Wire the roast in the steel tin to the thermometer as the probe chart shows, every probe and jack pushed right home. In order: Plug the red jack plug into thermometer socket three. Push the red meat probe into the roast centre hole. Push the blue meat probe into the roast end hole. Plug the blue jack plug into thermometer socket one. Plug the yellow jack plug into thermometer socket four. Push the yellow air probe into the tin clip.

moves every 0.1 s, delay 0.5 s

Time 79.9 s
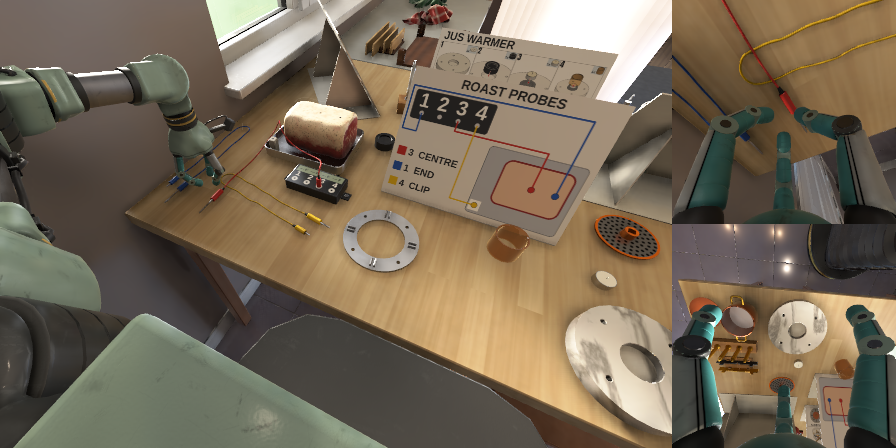C551 R629568256500600500436500577142t500418647i571541647m429541647e639537192 L420619386500600500591500458028t500522647i519489647m481489647e390541326 E525551

L500508499t500495500i496502500m503502500
L500505499m504503500
L500503499t500495500i495503500m504503500
L500502499t500495500i495503500m504503500
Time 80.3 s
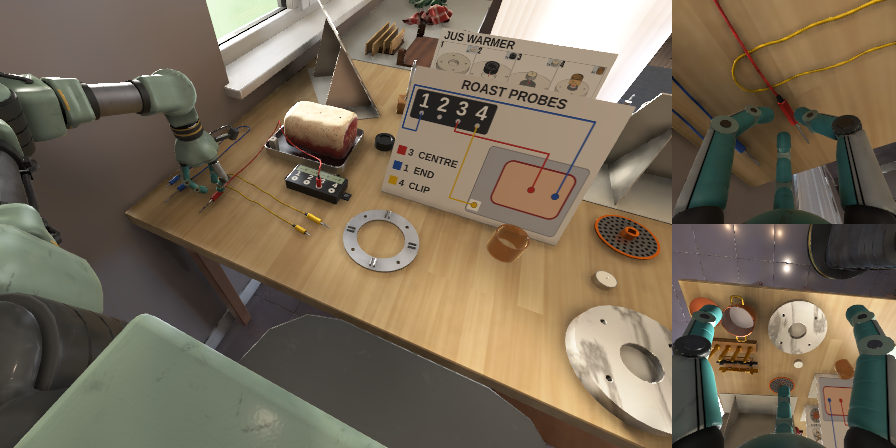C551 R629568256500600500436500577142t500418647i571541647m429541647e639537192 L420627387500600499591500459028t500522647i519489647m481489647e392544327 E525551

Lt500499500i495503500m504503500
Li500500499m505503500
L499502499t500497499i498502499m502501499
Lt500493497i494504497m504503497
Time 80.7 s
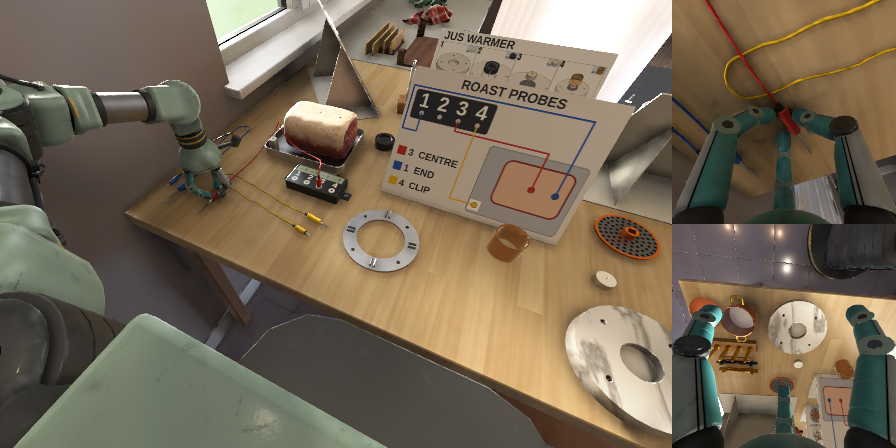C551 R629568256500600500436500577142t500418647i571541647m429541647e639537192 L421630387500600500591500459021t500518647i516491647m484490647e392545328 E525551

Lt500492497i492506496m506504496
Li494505497
Li495505497m505504497
L498501499
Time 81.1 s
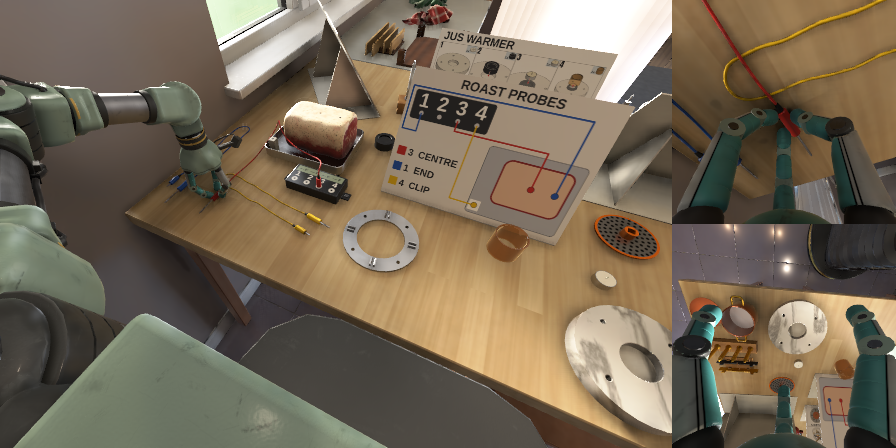C551 R629568256500600500436500577142t500418647i571541647m429541647e639537192 L421630387500600500591500459016t500517647i513491647m487492647e392545328 E525551

hold
L498498499
L498495499
L499490499
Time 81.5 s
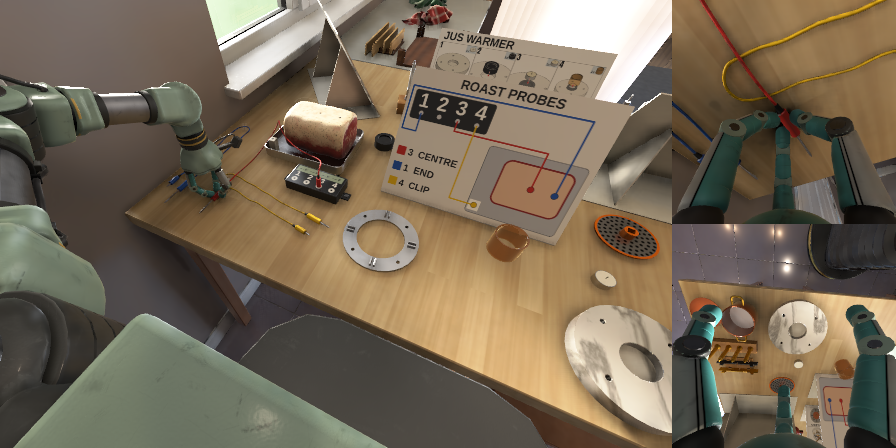C551 R629568256500600500436500577142t500418647i571541647m429541647e639537192 L421630387500600500591500458011t500516647i509492646m490492645e393545328 E525551

L500485499
L500482498
L500482498
L500488499
L500494499
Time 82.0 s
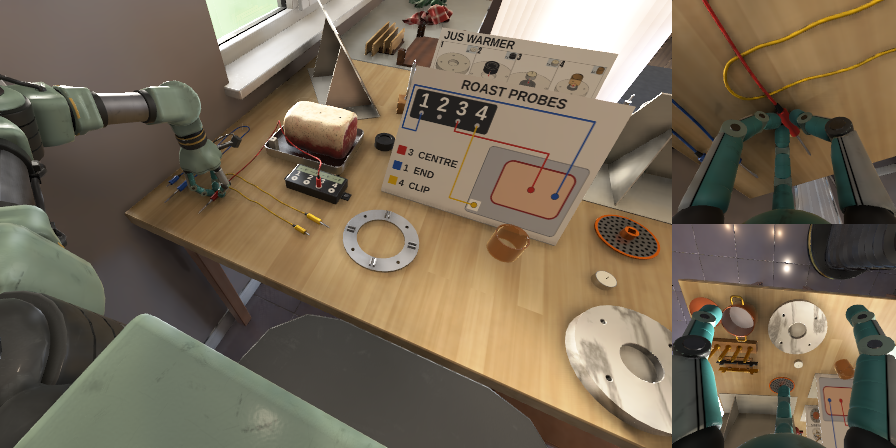C551 R629568256500600500436500577142t500418647i571541647m429541647e639537191 L421629387500600500591500459008t500515647i508493645m492493644e392545327 E525551

hold
hold
hold
L500491499502507502500
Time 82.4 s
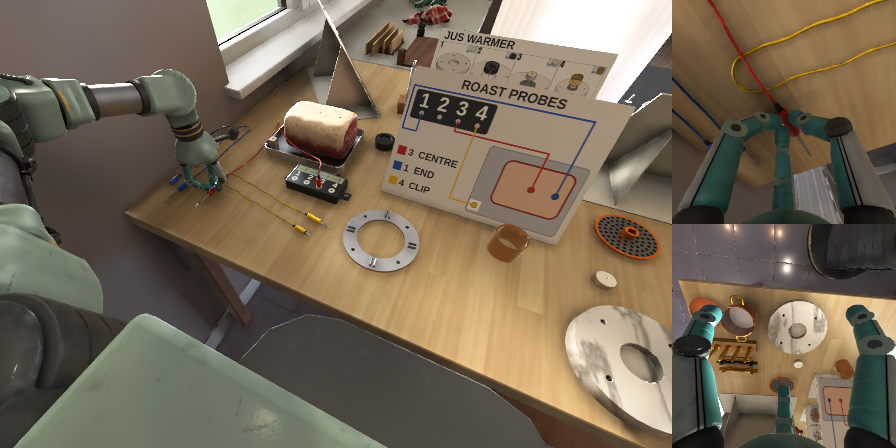C551 R629568256500600500436500577142t500418647i571541647m429541647e639537192 L421624387500600500591500459008t500515647i508493645m492493644e391543326 E525551

L500483499504515503500
L501471499506527506500
L501463498507536509500
L502457498507541511500e493488492
L501456499506542513500
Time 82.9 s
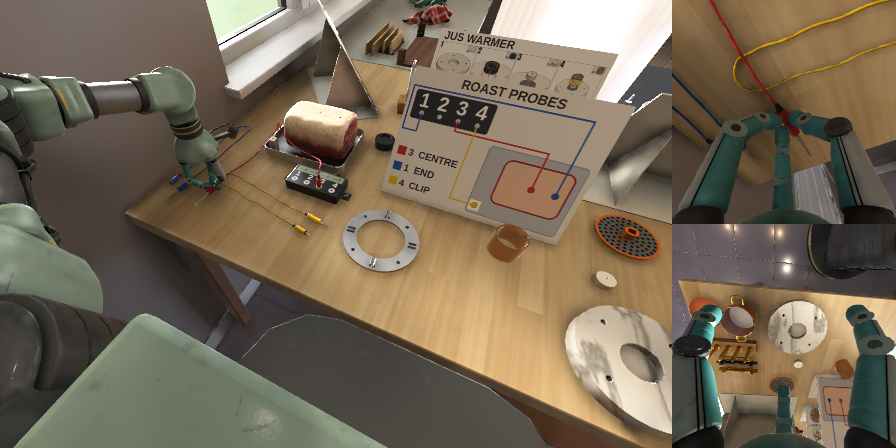C551 R629568256500600500436500577142t500418647i571541647m429541647e639537191 L421623387499600500590501457008t500515647i508493645m492493644e391543326 E525551

L501457499505542515500
L501457499504542516500
L501457499503541517500
L501457499502540518500
